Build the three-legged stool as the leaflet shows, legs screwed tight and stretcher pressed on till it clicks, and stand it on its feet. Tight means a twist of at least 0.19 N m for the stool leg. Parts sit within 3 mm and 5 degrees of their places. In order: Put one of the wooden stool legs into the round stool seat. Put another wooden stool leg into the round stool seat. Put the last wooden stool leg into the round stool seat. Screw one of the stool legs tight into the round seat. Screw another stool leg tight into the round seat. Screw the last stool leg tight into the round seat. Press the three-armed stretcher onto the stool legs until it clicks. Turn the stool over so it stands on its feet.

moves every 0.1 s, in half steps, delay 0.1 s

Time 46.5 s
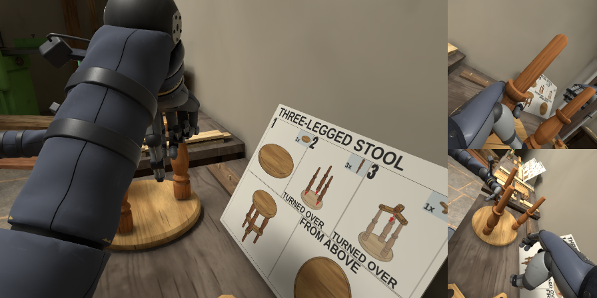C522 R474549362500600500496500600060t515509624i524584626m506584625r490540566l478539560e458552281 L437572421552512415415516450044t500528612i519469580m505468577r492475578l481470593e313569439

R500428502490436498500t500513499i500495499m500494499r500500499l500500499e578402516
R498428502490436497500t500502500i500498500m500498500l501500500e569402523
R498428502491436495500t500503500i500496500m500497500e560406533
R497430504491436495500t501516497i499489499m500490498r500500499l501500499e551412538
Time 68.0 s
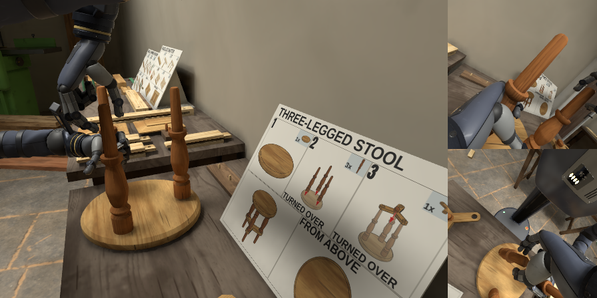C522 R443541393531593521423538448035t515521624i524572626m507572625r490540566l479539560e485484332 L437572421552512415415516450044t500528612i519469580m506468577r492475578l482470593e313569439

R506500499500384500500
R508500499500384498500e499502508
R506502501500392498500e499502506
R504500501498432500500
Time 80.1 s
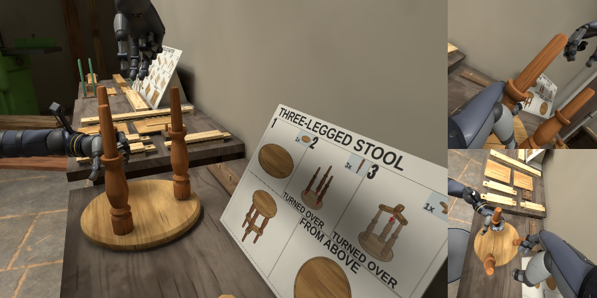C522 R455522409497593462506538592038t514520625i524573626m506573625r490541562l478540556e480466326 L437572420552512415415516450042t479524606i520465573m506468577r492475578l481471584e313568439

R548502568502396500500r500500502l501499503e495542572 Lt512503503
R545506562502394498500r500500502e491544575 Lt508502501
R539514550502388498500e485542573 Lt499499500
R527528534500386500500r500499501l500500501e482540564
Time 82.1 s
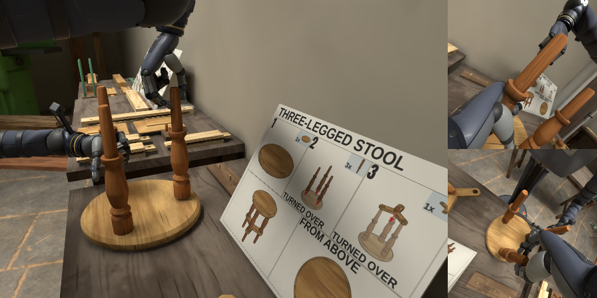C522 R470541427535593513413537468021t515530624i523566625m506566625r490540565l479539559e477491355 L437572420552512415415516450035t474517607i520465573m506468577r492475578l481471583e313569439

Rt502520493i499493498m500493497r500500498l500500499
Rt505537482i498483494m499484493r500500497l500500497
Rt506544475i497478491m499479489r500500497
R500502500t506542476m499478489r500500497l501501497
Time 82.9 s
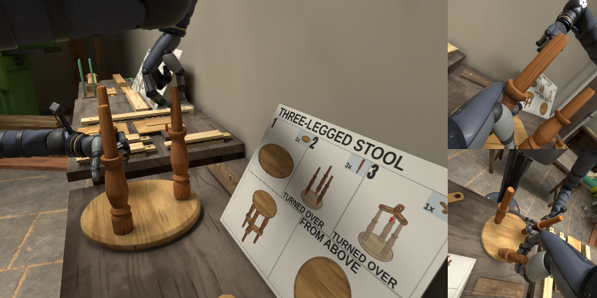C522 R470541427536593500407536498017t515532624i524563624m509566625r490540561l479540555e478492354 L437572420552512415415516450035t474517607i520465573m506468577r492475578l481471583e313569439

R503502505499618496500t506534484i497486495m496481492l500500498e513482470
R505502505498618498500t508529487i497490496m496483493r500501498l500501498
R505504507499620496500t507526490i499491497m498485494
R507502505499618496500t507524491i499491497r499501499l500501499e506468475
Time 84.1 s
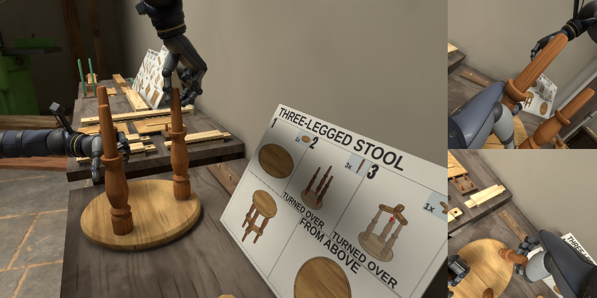C522 R470541427468593483581536546017t515531624i525562624m507565625r490543556l478542551e479474344 L437572420552512415415516450035t474517607i520465573m506468577r492475578l481471583e313569439

R501502496497618504500t505532486i497488496m498482492
R499502496497618504500t505531486i497489496e479486531
R499502496499618504500t506530488m498483493
R497502495499618504500t506529488i497490497m499484493e481494530
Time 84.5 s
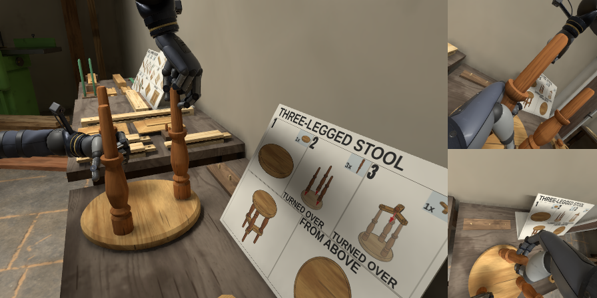C522 R470541427467593514587536466017t515531624i524562624m506565625r490543556l478542551e474470349 L437572420552512415415516450035t474517607i520465573m506468577r492475578l481471583e313569439

R498502498499596504500
R498502500500550502500
hold
hold
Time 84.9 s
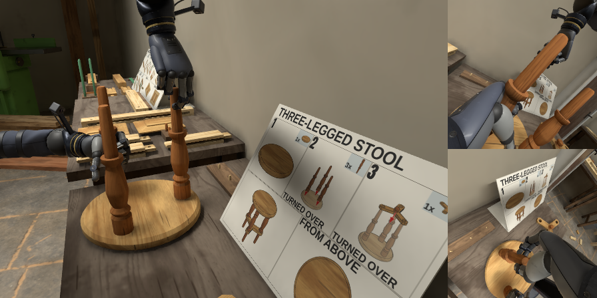C522 R470541427479593530556536425018t515531624i523563625m506565625r490543556l478542551e471469354 L437572420551512415415516450035t474517607i520465573m506468577r492475578l481471583e313569439

R502502502501494504500t504524491i499490497m500487495
R504502503501482504500t501510497i500496499m500495498
R506502503502444502500t500499500i500501500m500501500
R505502507502404502500t499498500i499502500m500503500e516504476
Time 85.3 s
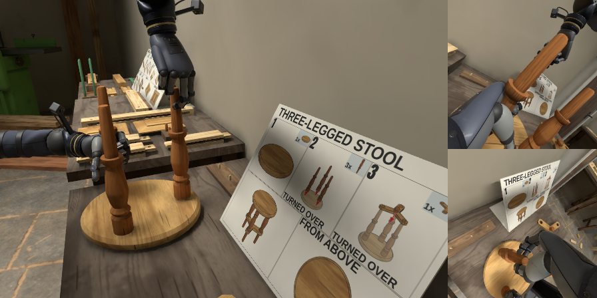C522 R470541426475593527563537432018t516530624i524563625m506564625r490543556l478542551e472469354 L437572420551512415415516450035t474517607i520465573m506468577r492475578l481471583e313569439

R503502509502384502500t499497500i499503500m500505500
R501500508502382500500t499497500i500504500m500505500
R501500506502382500500t499493500i500507500m500505500r500500503l500499501e518512472
R499500506500384500500r500498506l500498505
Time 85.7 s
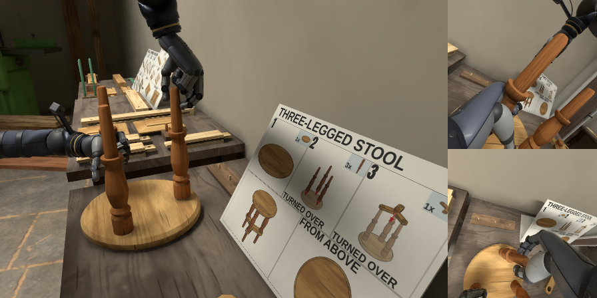C522 R470541427463593499593537502026t516527624i523567625m506569625r490543556l478542551e475471349 L437572420552512415415516450035t474517607i520465573m506468577r492475578l481471583e313568439

R497500508500384500500i500503500r500498504l500499504
R495500507500384500500r500498506l500499503e517528482
R495500505502384500500r500500503l501498503e514528488
R495500503502384500500r500501503l501498503
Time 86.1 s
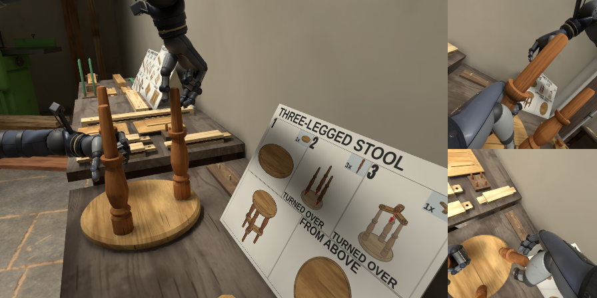C522 R470541427477593470558538572035t515522624i523572625m506572625r490541562l478540555e479476344 L437572420552512415415516450035t474517607i520465573m506468577r492475578l481471583e313568439

R496502501500384500500r500500502
R494500499500384500500e505536507
R494500499500384500500l500501501
R494500499500382500500r500499501e497530520
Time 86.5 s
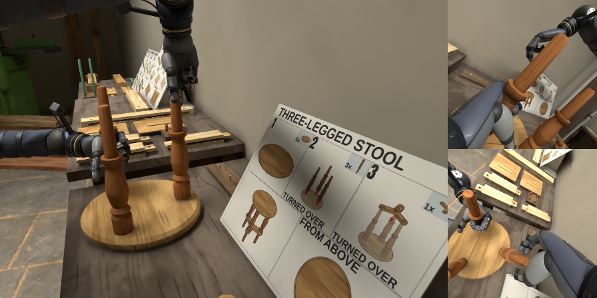C522 R470541427508593463481538591035t515521624i523572625m506572625r490541565l479538558e481484344 L437572420552512415415516450035t474517607i520465573m506468577r492475578l481471583e313568439

R494502497500382500500l500501501
R497502495500384500500e490516525
R499502494500384500500
R499498494500384500500
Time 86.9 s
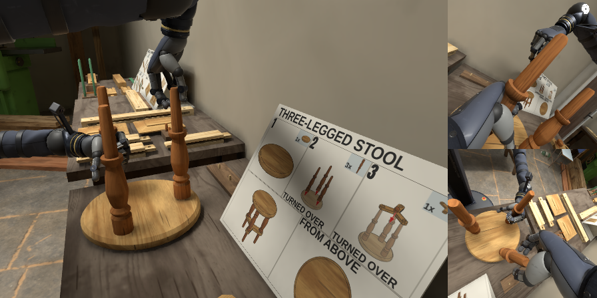C522 R470541427533593482418538543035t515521624i523572625m506572625r490540566l478539559e480489349 L437572420552512415415516450035t474517607i520465573m506468577r492475578l481471583e313568439

R499500496500384500500e488510526
R503502494500384500500
R505502495500384500500e489496519
R505500495500384500500
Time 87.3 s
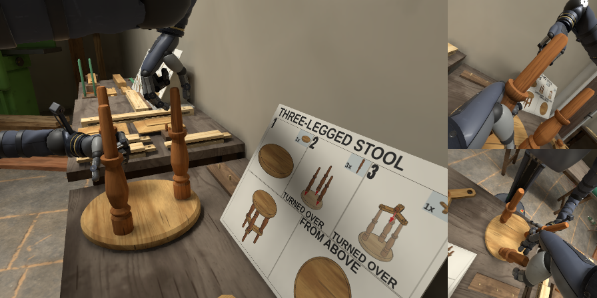C522 R470541427535593515414538465035t515521624i523572625m506572625r490540566l478539559e478492354 L437572420552512415415516450035t474517607i520465573m506468577r492475578l481471583e313568439

R505498497498382500500
R504502499498390500500e495492505
R504502501500432500500
R502500500
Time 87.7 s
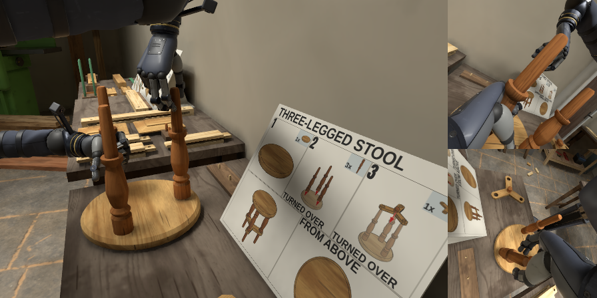C522 R470541427513593535467537413035t515521624i523572625m506572625r490540566l478539559e476490357 L437572420552512415415516450035t474517607i520465573m506468577r492475578l481471583e313568439

hold
R500500500
Rt500504500i501498500m501497500
Rt500510500i501491500m501490500
Rt501512498i500496500m500496499r500500499
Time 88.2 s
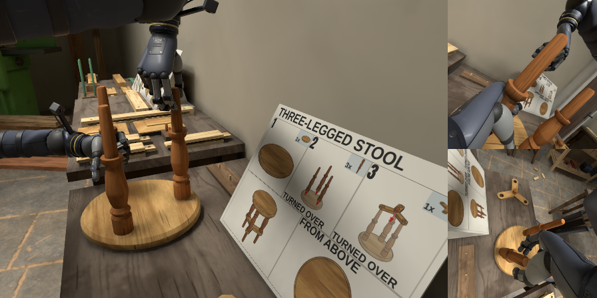C522 R470541427512593536470538412032t515523624i524571625m506571625r490540566l478539559e476490356 L437572420552512415415516450035t474517607i520465573m506468577r492475578l481471583e313568439

Rt500501500i500499500m500499500r500500501
Rt500498500i500496500m500500501
Rt502516495i499491498m500491498r500500499l501500499
Rt504535485i497482494m499482493r500500497l501500497
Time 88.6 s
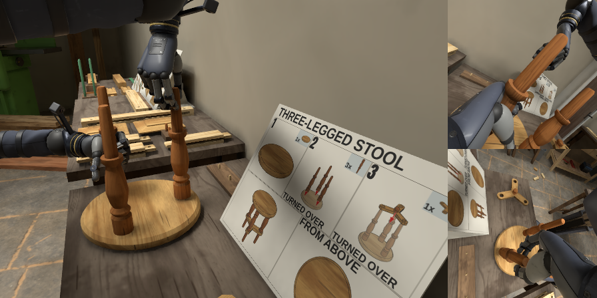C522 R470541427512593536470538412023t515528624i524565625m507567625r490540566l478539559e476490356 L437572420552512415415516450035t474517607i520465573m506468577r492475578l481471583e313568439

Rt505540480i497481492m499480490
R500500502500508500500t504532486i498486495m499483492r500500497
R498500502500548500500t505535483i498484494m499480490r500500497l501500498
R495500503500592498500t505539480i497483493m498478489l501501498
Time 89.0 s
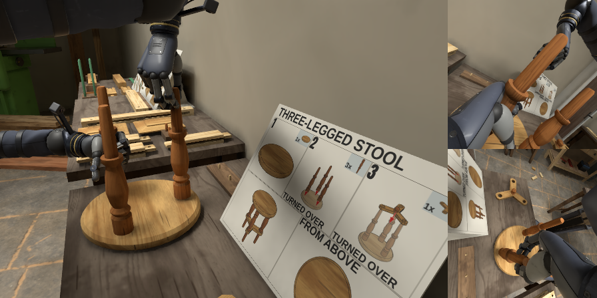C522 R470541427514593534464537414018t515531623i524562624m507566625r490540563l479539556e476490357 L437572420552512415415516450035t474517607i520465573m506468577r492475578l481471583e313568439

R495500505502614498500t506542476i496481492m499476487r500500497l500501498e505504493
R495500507502618498500t506540478i496483493m500477488r500500497l500500498
R495502507502618498500t506539479m504482491l500500498e511498479
R497502508502618498500t505536481m505486494r500501497l500501498e514494474
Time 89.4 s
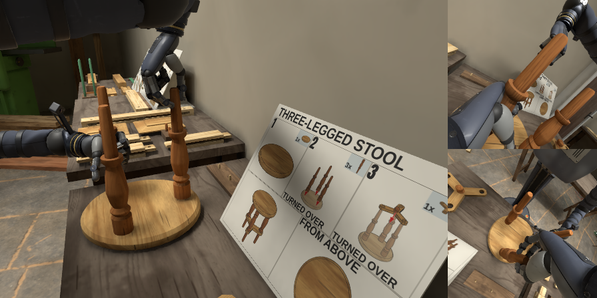C522 R470541427535593511412537470014t516533623i524564624m503561623r490540559l479540554e477491356 L437572421552512415415516450035t474517607i520465573m506468577r492475578l481471583e313569440

R502502500500618498500t502536482m500487494e517494470
R504502499500618498500t502533484i498483494m499489495l500501499
R504502501500618498500t502531486i498484495m500490496r499501499l500501499e513480468
R504502501499616496500t503530487i498485495
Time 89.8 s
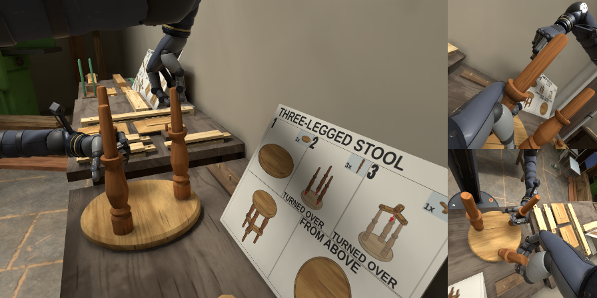C522 R470541427530593480421536549016t514532623i524564624m505562623r490541557l479541552e479491351 L437572420552512415415516450035t474517607i520465573m506468577r492475578l481471583e313568439

R504502501498616498500t505529487r499501499
R506502501498618498500t506528488i498486495m501490496r500502499
R504502501496618497500e498460486
R504502499496618497500
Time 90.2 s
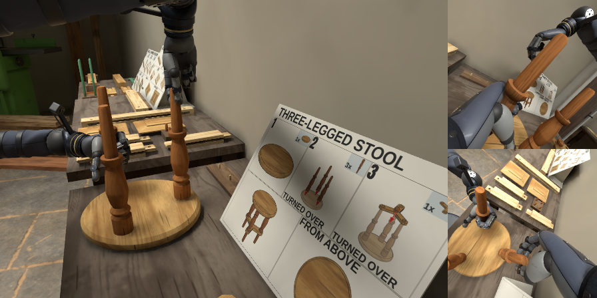C522 R471541427504593464488536592016t512532623i524563624m505562623r490542556l478542551e481486344 L437572420552512415415516450035t474517607i520465573m506468577r492475578l481471583e313569440

R502502498496618499500t507530487i497486495e490456498
R503502496498616500500
R503502496496616499500t508532485i497485494m500488496
R501502496496618501500e480468523
